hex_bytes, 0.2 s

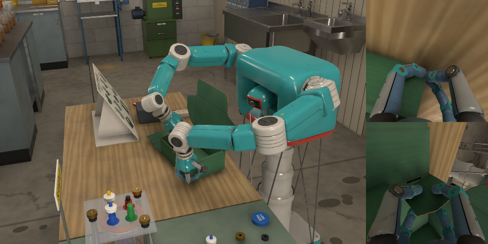R -12 709 1367, 59 79 15, 77 -50 -39, 27, tips 0 -20 123, 20 0 124, 0 20 123, -20 0 123. L -1 758 1119, 11 97 24, -2 24 -97, 5, tips 0 4 114, 11 0 118, 0 -14 119, -6 0 115. Base. Camera 777, -1 43 90, 100 3 0

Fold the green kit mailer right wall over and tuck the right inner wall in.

7BA8D36D48647467C7D4B8008387E779A8007C780079A7CD8698007CC800800800800800800FFF800800800800800800800800800800800800800800800
